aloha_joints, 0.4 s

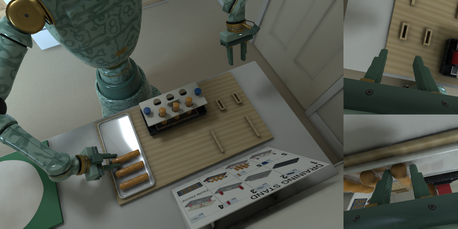R joints 45 62 -55 83 132 -62 -59, 502 -320 35, 24 67 -70, -94 34 0, 31. L joints 57 49 -40 105 92 -105 -127, 562 277 181, 42 -15 -89, -33 -94 0, 44. Torso joints 317. Base. Camera 843 -305 912, -34 28 -89, 68 73 -3
[0.994, 0.851, -0.690, 1.834, 1.607, -1.830, -2.224, 0.40, 0.781, 1.090, -0.966, 1.441, 2.309, -1.084, -1.034, 0.28, 0.317, 0.000, 0.000, 0.000]

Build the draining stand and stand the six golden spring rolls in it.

[0.994, 0.851, -0.690, 1.834, 1.607, -1.830, -2.225, 0.40, 0.784, 1.092, -0.970, 1.447, 2.297, -1.081, -1.025, 0.21, 0.317, 0.000, 0.000, 0.000]
